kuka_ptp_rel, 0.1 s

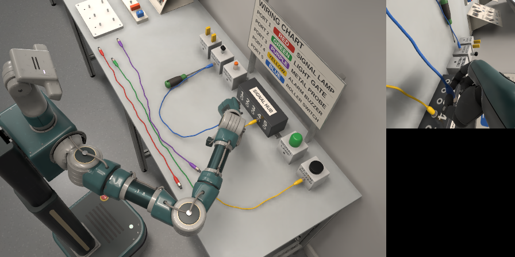R joints 75 73 -71 98 99 -47 -69, 601 -303 113, 57 -15 -81, 25 97 -1, 3, tips 19 34 106, 19 58 108, 7 45 62, -10 43 56, -22 42 51. Torso joints 642. Base. Camera -51 -740 1300, 36 37 -86, 71 -70 0

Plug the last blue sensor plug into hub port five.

GRIP(0.2)
SET_base({forward -0.9, left -12.9, turn_left 0.03})
